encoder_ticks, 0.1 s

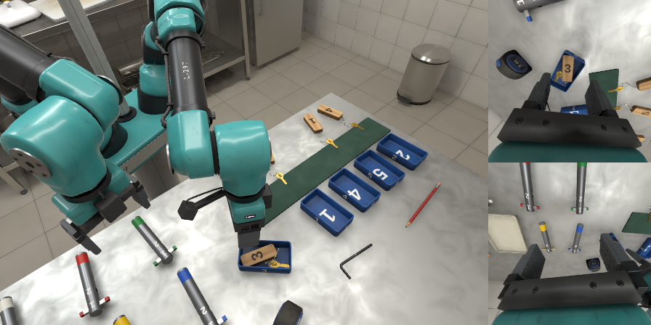R joints -4 16 111 -24 57 18, 527 -328 1068, 0 0 -100, 0 100 0, 94. L joints -36 60 65 -12 60 92, 680 -179 983, 3 -15 -99, -77 63 -12, 60. Camera 886 -383 1491, -45 49 -75, 79 60 -8
2000,2226,3314,1775,2697,2254,94,1636,2733,2792,1915,2732,3100,60

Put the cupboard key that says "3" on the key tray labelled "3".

done
